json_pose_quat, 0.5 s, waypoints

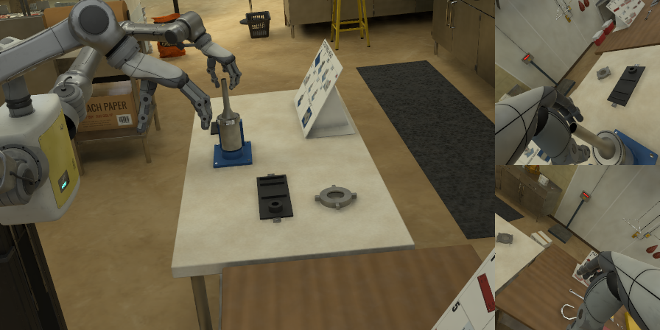R 523 -425 1390, 0 0 -100, 100 0 0, 104, tips 9 -10 133, 25 112 135, 7 113 135, -11 113 131. L 574 445 1163, 4 3 -100, -91 42 -2, 41, tips 14 -21 134, 25 -79 136, 7 -79 136, -11 -45 67. Base. Camera 694 -1438 1794, -3 89 -45, 100 -1 -10
{"right": {"position": [0.523, -0.425, 1.390], "rotation": [0.001, -0.707, -0.707, 0.001], "gripper": 0.104, "thumb": [0.009, -0.010, 0.133], "index": [0.025, 0.112, 0.135], "middle": [0.007, 0.113, 0.135], "ring": [-0.011, 0.113, 0.131]}, "left": {"position": [0.574, 0.445, 1.163], "rotation": [0.024, -0.539, 0.842, 0.003], "gripper": 0.041, "thumb": [0.014, -0.021, 0.134], "index": [0.025, -0.079, 0.136], "middle": [0.007, -0.079, 0.136], "ring": [-0.011, -0.045, 0.067]}, "base": [0.000, 0.000, 0.000]}

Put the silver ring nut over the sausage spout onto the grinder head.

{"right": {"position": [0.523, -0.426, 1.390], "rotation": [0.001, -0.707, -0.707, 0.000]}, "left": {"position": [0.574, 0.444, 1.214], "gripper": 0.042, "thumb": [0.014, -0.022, 0.134], "index": [0.025, -0.080, 0.136], "middle": [0.007, -0.080, 0.135], "ring": [-0.011, -0.044, 0.071]}}
